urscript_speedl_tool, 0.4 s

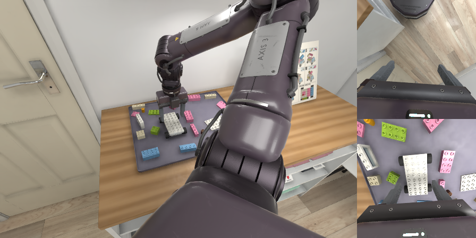R -25 464 511, 0 100 0, 94 0 34, 76. L -442 405 40, 0 100 0, -45 0 -89, 110. Base. Head -63 43. Camera 544, 0 69 73, 100 0 0

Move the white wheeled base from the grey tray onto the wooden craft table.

speedl(in_tool([0.009, 0.002, 0.023, 0.00, 0.00, 0.00]), a=5) # right
rq_move(79) # right
speedl(in_tool([0.000, 0.000, 0.000, 0.00, 0.00, 0.00]), a=5) # left
rq_move(0) # left
set_base([0.000, 0.000, 0.000])
set_head([0.00, 0.00])
